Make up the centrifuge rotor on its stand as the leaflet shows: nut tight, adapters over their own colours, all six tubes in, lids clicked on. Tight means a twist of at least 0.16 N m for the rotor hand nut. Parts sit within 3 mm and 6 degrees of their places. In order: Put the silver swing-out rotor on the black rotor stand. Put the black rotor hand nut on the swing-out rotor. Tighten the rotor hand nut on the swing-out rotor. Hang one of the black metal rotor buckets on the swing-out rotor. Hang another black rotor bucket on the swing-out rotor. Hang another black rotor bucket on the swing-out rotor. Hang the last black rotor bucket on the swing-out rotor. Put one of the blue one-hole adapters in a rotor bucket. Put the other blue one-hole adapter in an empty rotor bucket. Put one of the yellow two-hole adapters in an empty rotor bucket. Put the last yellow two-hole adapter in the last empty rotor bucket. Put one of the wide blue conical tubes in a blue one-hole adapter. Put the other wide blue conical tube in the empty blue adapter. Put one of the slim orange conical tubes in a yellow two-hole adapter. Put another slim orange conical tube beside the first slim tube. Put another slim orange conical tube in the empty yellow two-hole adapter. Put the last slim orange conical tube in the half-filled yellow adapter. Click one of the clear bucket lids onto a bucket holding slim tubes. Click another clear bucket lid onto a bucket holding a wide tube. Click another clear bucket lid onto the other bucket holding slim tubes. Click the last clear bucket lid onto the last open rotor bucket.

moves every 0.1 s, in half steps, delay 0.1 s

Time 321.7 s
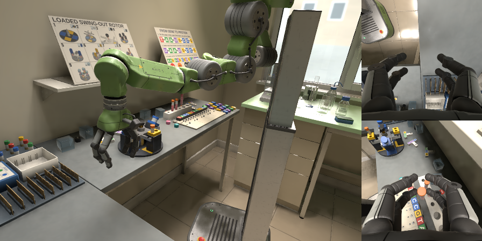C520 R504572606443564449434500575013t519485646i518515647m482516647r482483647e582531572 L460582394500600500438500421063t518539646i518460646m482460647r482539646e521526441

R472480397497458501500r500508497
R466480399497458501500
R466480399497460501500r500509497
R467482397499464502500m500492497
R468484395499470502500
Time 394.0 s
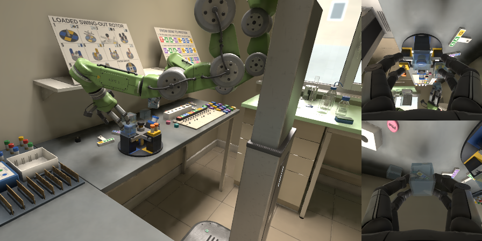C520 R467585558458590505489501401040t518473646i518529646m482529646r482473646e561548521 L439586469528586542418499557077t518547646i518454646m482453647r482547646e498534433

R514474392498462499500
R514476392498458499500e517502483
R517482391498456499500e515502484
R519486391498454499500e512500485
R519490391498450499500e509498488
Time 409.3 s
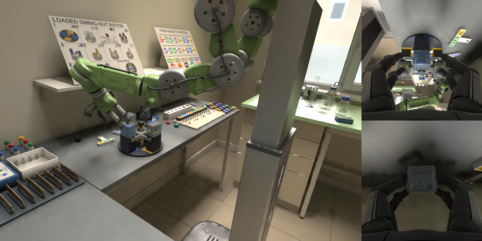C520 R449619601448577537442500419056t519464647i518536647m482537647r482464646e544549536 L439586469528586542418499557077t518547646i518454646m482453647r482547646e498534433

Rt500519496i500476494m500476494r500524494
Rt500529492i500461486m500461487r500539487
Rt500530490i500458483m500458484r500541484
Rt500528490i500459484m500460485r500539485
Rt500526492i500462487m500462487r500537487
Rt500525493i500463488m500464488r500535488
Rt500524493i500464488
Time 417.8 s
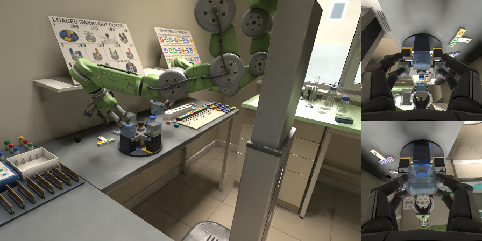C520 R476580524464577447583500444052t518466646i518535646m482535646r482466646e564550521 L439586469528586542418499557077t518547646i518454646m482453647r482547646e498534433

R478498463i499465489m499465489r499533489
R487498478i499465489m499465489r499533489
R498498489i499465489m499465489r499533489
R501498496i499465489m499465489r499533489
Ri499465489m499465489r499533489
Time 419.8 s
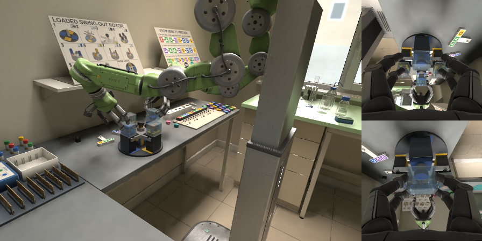C520 R471590518464576446583499444052t518466646i518535646m482535646r482466646e564552519 L439586469528586542418499557077t518547646i518454646m482453647r482547646e498533433

Ri498465489m498465489r498533489
Ri498465489m498465489r498533489
Ri498465489m498465489r498533489
Ri498465489m498465489r498533489
Ri498465489m498465489r498533489
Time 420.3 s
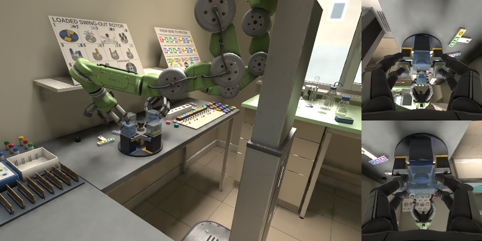C520 R472591518464576446583499444052t518466646i518535646m482535646r482466646e564552519 L439586469528586542418499557077t518547646i518454646m482453647r482547646e498533433

Ri498465489m498465489r498533489
Ri498465489m498465489r498533489
Ri498465489m498465489r498533489
Ri498465489m498465489r498533489
R502500501i498465489m498465489r498533489
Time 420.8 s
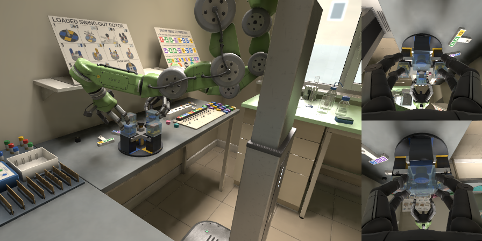C520 R472591518464576446583499444052t518466646i518535646m482535646r482466646e564552519 L439586469528586542418499557077t518547646i518454646m482453647r482547646e498533433

R502504501i498465489m498465489r498533489
R502508501i498465489m498465489r498533489
R502510501501500503500i498465489m498465489r498533489
R502510501i498465489m498465489r498533489
R503510499i498465489m498465489r498533489
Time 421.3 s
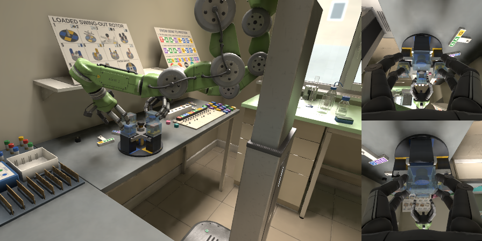C520 R471593518463576446583500444052t518466646i518535646m482535646r482466646e564553519 L439586469528586542418499557077t518547646i518454646m482453647r482547646e498533433

R503510497500502500500i498465489m498465489r498533489
R503510497i498465489m498465489r498533489
R503510499i498465489m498465489r498533489
R502510501i498465489m498465489r498533489
R502512501i498465489m498465489r498533489
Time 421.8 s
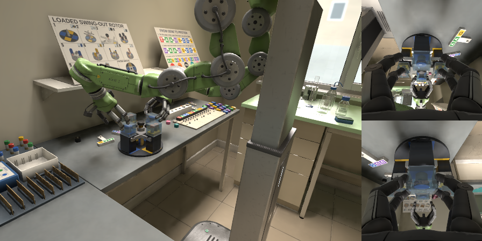C520 R471596517463576446582501443052t518466646i518535646m482535646r482466646e565553519 L439586469528586542418499557077t518547646i518454646m482453647r482547646e498533433

R504518501i498466490m498465489r498533489
R504522500i498466490m498465489r498533489
R504526500t501523493i498466489m498466489r498533489
R504528500
R506534500
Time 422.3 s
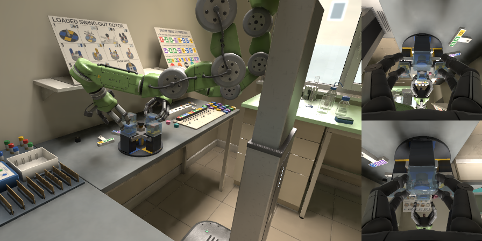C520 R471596517462575446582501443052t519467646i518535646m482535646r482467646e564553519 L439586468528586542418499557077t518547646i518454646m482453647r482547646e498533433

R506538500
R499500502500500500500t500524493i500464489m500465489r500534489
hold
hold
hold
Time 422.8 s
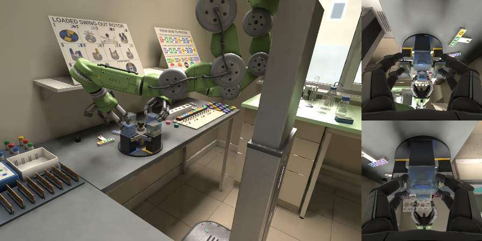C520 R470596518462575446582501443052t519467646i518535646m482535646r482467646e564553519 L439586469528586542418499557077t518547646i518454646m482453647r482547646e498533433

hold
hold
Rt500525493i500463488m500463488r500535488
hold
hold
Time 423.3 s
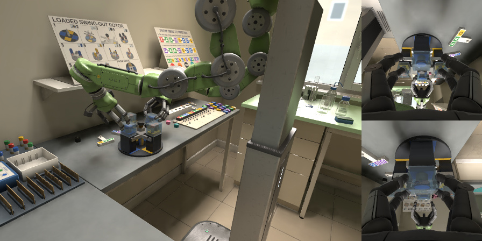C520 R470596518462575446582501443052t519467646i518535646m482535646r482467646e564553519 L439586469528586542418499557077t518547646i518454646m482453647r482547646e498533433

hold
hold
hold
hold
hold
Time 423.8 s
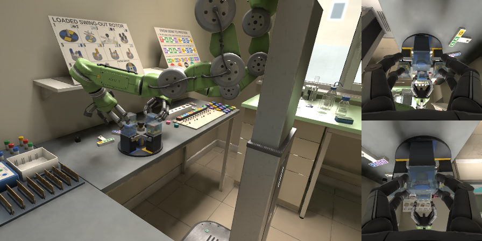C520 R471596518462575446582501443052t519467646i518535646m482535646r482467646e564553519 L439586469528586542418499557077t518547646i518454646m482453647r482547646e498533433

R505502498
R510500495
hold
hold
hold
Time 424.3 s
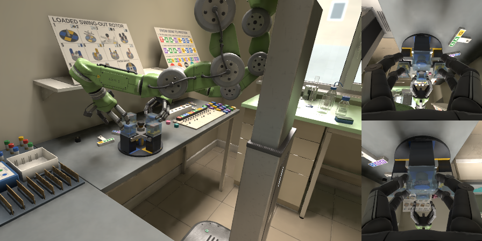C520 R471596517462575446582501443052t519467646i518535646m482535646r482467646e565553519 L439586469528586542418499557077t518547646i518454646m482453647r482547646e498533433

hold
hold
hold
Rt499524493i500465489m500465489r500534489
Rt500512498i500482497m500483497r500517497
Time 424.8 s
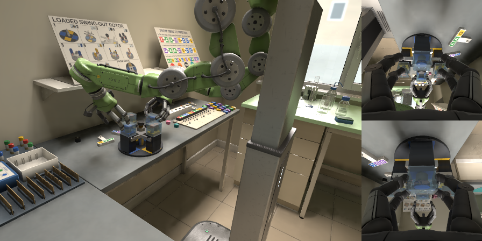C520 R471596517462575446582501443052t519467646i518535646m482535646r482467646e566553519 L439586469528586542418499557077t518547646i518454646m482453647r482547646e498533433

Rt501500500i500500501m500500501r500500501
Rt500499500i500501500m500501500r500499500
Rt500499500i500501500m500501500r500499500
Rt500499500i500502500m500502500r500499500
Rt500498500i500503500m500503500r500498500
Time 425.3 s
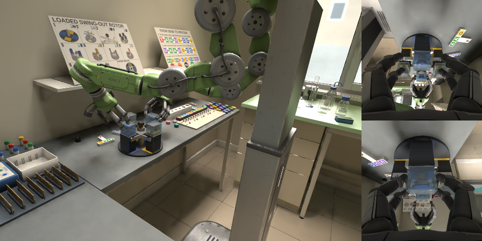C520 R471596517462575446582501443057t519464646i518537646m482537646r482464647e566553519 L439586469528586542418499557077t518547646i518454646m482453647r482547646e498533433

Rt500490500i500509500m500509500r500491500
Rt500488500m500509500r500488499
Rt500492500r500491500
Ri500503500r500496500
hold
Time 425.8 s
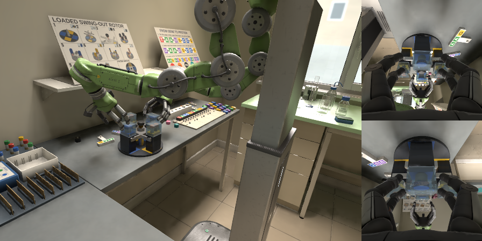C520 R472596517462575446582501443076t519453646i518545646m482546646r482453646e566554518 L439586469528586542418499557077t518547646i518454646m482453647r482547646e498533433

hold
hold
hold
hold
hold
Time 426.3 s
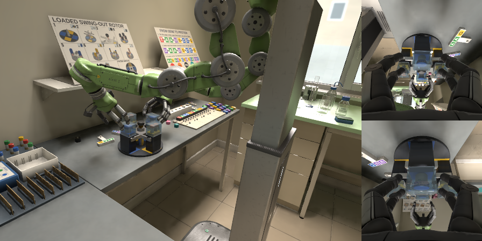C520 R471596517462575446582501443077t519453646i518546646m482546646r482453647e566553519 L439586469528586542418499557077t518547646i518454646m482453647r482547646e498533433

R503490499
R503474499
R502452501
R502430505
R502440522
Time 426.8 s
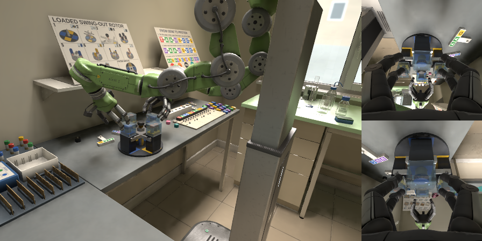C520 R471589517461575446582501443077t519453646i518546646m482546646r482453647e565551519 L439586469528586542418499557077t518547646i518454646m482453647r482547646e498533433

R498468549
R498496566
R498514572
R500518560
R500512539
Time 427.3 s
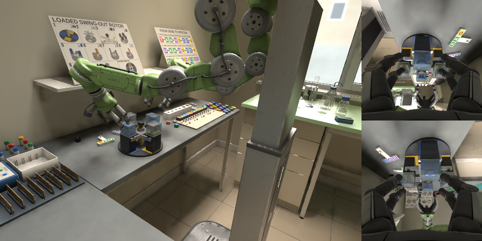C520 R471585532462575446582501443077t519453646i518546646m482546646r482453647e559549526 L439586469528586542418499557077t518547646i518454646m482453647r482547646e498533433

R501506520
hold
R504500500
hold
hold
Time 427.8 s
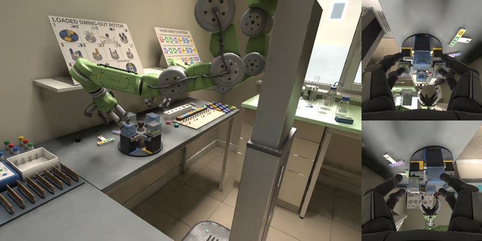C520 R471586536462575446582501443077t519453646i518546646m482546646r482453647e558549527 L439586469528586542418499557077t518547646i518454646m482453647r482547646e498533433

L502500501
hold
hold
hold
hold
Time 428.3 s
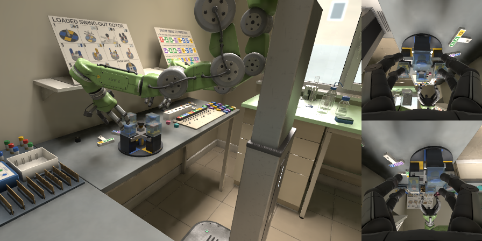C520 R471586536462575446582501443077t519453646i518546646m482546646r482453647e558549527 L439586469528586542418499557077t518547646i518454646m482453647r482547646e498533433

hold
hold
hold
hold
hold
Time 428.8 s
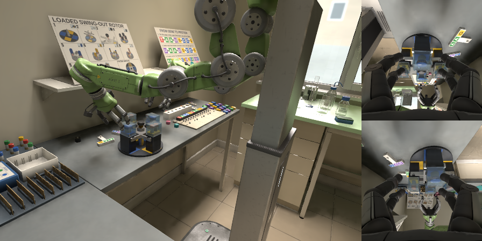C520 R471586536462575446582501443077t519453646i518546646m482546646r482453647e558549527 L439586469528586542418499557077t518547646i518454646m482453647r482547646e498533433

done
